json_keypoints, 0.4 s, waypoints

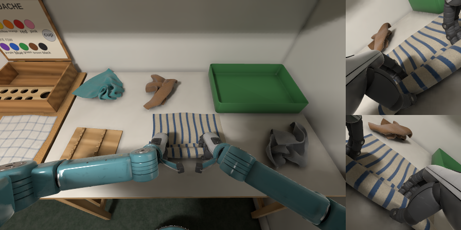R 420 -113 19, 9 16 -98, 100 1 9, 32, tips 16 24 125, 21 70 126, 4 72 126. L 419 28 17, 9 -15 -98, -100 -1 -9, 33, tips 15 -24 124, 21 -71 125, 4 -74 125. Base. Head 0 52. Camera 136 0 596, 62 0 -78, 0 -100 0
{"right": {"points": [409.6, -131.8, 136.7, 394.1, -113.4, 16.3, 445.8, -112.9, 21.0], "thumb": [15.6, 24.5, 124.6], "index": [21.2, 70.2, 125.6], "middle": [4.0, 72.4, 125.7]}, "left": {"points": [408.1, 45.7, 135.4, 392.0, 27.2, 15.0, 445.1, 27.8, 19.6], "thumb": [15.4, -24.3, 123.8], "index": [21.1, -71.4, 125.1], "middle": [4.3, -73.8, 125.1]}, "base": [0.0, 0.0, 0.000], "head": [0.000, 0.901]}

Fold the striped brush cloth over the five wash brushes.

{"right": {"points": [409.3, -131.6, 135.0, 402.6, -113.2, 15.4, 436.1, -112.9, 18.3], "thumb": [15.4, 31.4, 123.1], "index": [21.4, 65.6, 124.7], "middle": [3.9, 67.9, 125.1]}, "left": {"points": [408.2, 45.8, 134.3, 400.4, 27.4, 14.5, 436.6, 27.8, 17.6], "thumb": [15.3, -29.5, 122.8], "index": [21.3, -67.1, 125.0], "middle": [4.3, -72.2, 124.5]}, "base": [0.0, -0.1, 0.000]}
